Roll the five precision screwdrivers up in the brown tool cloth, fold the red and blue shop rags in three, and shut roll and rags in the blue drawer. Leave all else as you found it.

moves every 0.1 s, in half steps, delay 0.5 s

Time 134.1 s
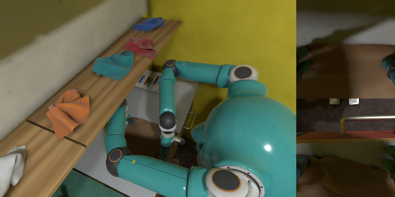C545 R507705360501600501461501408119t500433647i512568647m488568647e518635434 L453706388500600499542501591112t500565646i512436647m488437647e464640315

R467508505
R479514505
R489518502 Lt500499501
R498514500
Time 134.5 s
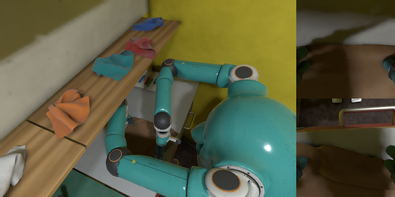C545 R501702361502600505458505409119t500432646i512568647m488568647e516632431 L453706388499600499541502591112t500566645i512436647m488437647e464640315

hold
hold
hold
R500504500
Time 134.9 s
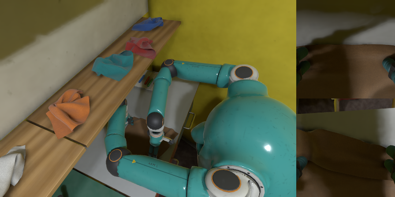C545 R495704362502600505458505409120t500432646i512568647m488568647e515632430 L453706388499600499541502591112t500566645i512436647m488437647e464640315

hold
R500504500
hold
Ri500500499
hold
Rm500499500
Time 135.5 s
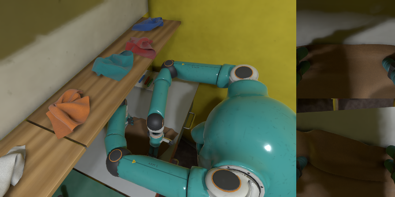C545 R495705362502600504458505409120t500432646i512568647m488568647e515633430 L453706388499600499541501591112t500565646i512436647m488437647e464640315

R504504499
R509504495
R515502492i500500501m500499500 Lt500499500
R520502491
R520502489
R520502489
R520504489i500498500
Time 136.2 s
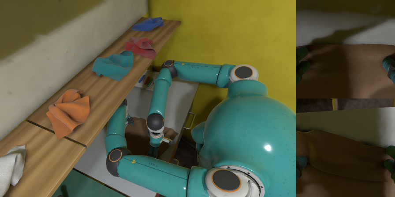C545 R495705362501600504458504409120t500431646i512568646m488568646e515633430 L453706388499600499541501591112t500565646i512436647m488437647e464640315

R520504489
R516502490
R511502494
R507502497 Lt500498501
